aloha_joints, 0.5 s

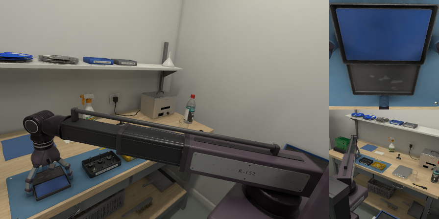R joints -37 181 171 0 -90 -24, 686 470 16, 0 0 -100, 50 87 0, 133, tips 0 -75 147, 64 37 147, -64 37 147. Torso joints 682. Camera 46 555 549, 63 -70 -34, -70 -70 13
[-0.637, 0.181, 0.171, -0.004, -1.572, -0.411, 0.94, 0.000, -0.075, 0.147, 0.064, 0.037, 0.147, -0.064, 0.037, 0.147, 0.682]

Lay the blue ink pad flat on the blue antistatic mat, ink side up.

[-0.638, 0.181, 0.171, -0.005, -1.573, -0.410, 1.00, 0.000, -0.082, 0.147, 0.071, 0.041, 0.147, -0.070, 0.041, 0.147, 0.685]
